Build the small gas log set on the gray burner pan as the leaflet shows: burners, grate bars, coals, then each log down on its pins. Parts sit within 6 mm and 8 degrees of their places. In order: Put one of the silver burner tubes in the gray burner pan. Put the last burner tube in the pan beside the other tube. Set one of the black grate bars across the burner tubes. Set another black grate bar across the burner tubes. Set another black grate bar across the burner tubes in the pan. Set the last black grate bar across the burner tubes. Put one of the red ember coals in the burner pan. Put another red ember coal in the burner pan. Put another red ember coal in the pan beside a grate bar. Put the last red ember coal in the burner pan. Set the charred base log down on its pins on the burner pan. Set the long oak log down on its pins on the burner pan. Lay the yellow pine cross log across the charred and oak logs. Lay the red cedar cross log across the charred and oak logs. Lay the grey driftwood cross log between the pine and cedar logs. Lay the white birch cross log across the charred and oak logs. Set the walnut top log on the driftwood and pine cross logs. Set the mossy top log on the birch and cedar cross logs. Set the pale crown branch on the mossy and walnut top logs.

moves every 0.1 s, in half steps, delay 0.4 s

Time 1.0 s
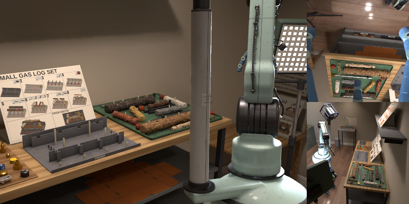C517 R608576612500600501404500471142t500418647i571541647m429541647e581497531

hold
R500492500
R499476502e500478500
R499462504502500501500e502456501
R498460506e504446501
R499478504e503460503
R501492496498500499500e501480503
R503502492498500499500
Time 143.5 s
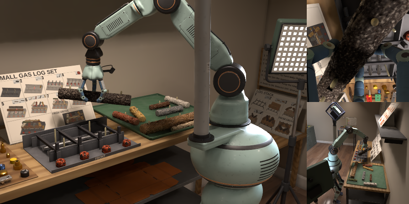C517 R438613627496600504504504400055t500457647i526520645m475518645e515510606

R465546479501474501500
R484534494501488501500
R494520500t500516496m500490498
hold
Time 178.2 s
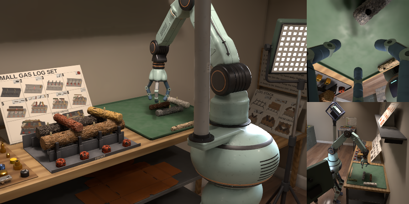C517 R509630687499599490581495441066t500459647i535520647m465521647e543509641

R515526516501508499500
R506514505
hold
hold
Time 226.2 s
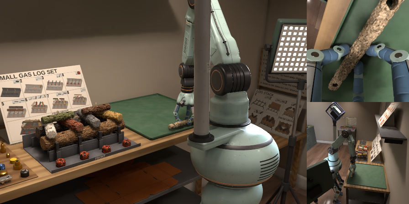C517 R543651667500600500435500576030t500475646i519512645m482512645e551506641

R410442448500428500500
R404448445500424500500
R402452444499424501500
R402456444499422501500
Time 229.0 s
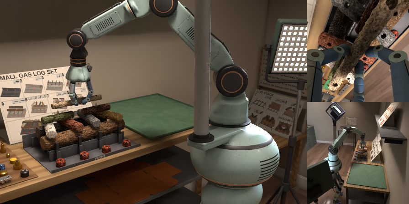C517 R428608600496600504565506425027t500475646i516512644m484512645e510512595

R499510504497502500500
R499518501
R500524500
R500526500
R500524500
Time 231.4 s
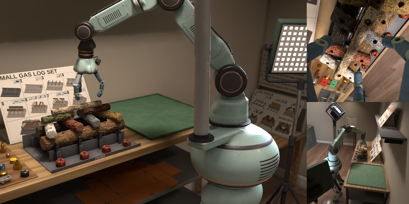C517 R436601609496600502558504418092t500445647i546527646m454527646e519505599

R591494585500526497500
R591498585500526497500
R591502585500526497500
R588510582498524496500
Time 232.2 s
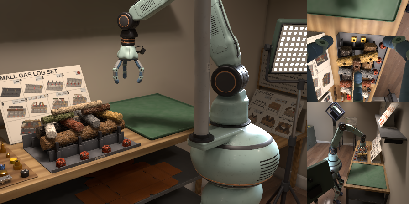C517 R476595645498600501522501402093t500445647i547527646m453527647e545493607

R515526513501504499500
R504516504
hold
hold
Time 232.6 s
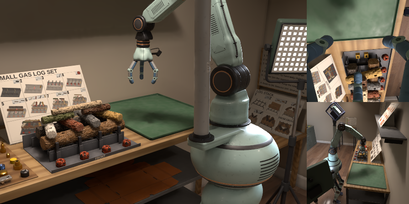C517 R491599659499600500508500400093t500445647i547527646m453527647e549493611

hold
hold
hold
hold
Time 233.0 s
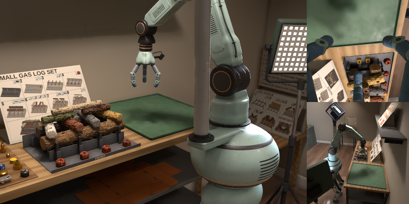C517 R493603661500600500506500400093t500445647i547527646m453527647e548493613

hold
hold
hold
hold
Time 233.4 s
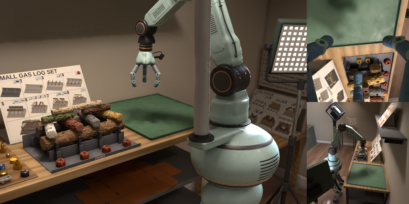C517 R493603661500600500506500400093t500445647i547527646m453527647e548493613

hold
hold
hold
hold
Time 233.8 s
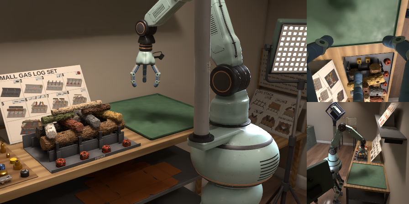C517 R493603661500600500506500400093t500445647i547527646m453527647e548493613

done
